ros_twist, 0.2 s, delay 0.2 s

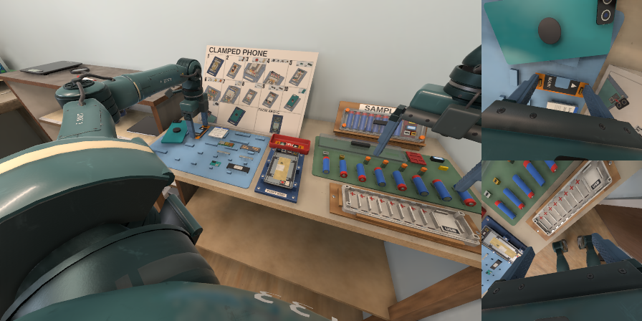R 479 38 175, 0 0 -100, 0 -100 0, 110. L 385 635 25, 1 0 -100, 88 47 0, 85. Base. Head 48 40. Camera 86 63 389, 51 57 -64, 74 -67 0

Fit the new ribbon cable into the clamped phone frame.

right_twist: {linear: {x: 0.000, y: 0.000, z: 0.000}, angular: {x: 0.00, y: 0.00, z: 0.00}}
right_gripper: {position: 0.110}
left_twist: {linear: {x: 0.000, y: 0.000, z: 0.014}, angular: {x: 0.00, y: 0.00, z: 0.00}}
left_gripper: {position: 0.079}
cmd_vel: {linear: {x: 0.000, y: 0.000}, angular: {z: 0.00}}
head: {pan: 0.00, tilt: 0.00}
